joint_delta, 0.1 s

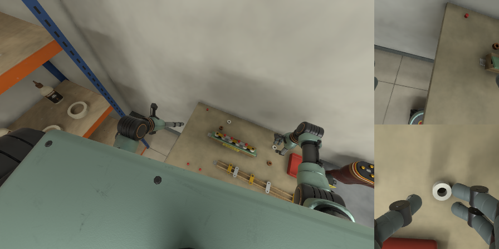R joints 19 20 60 20 -79 -10, 512 -413 903, 3 0 -100, 100 -1 3, 32, tips 0 -25 146, 12 24 147, -12 24 147. L joints -29 4 139 12 -72 96, 396 202 1094, 60 -17 -78, -2 -98 20, 126, tips 0 75 145, 12 -74 147, -12 -74 147. Torso joints 945. Base. Camera 120 14 1686, 43 14 -89, 29 -96 0

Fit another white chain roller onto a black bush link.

R488502522502494506499t500500500i500500500m500500500 L490512507506508509500 B513491508
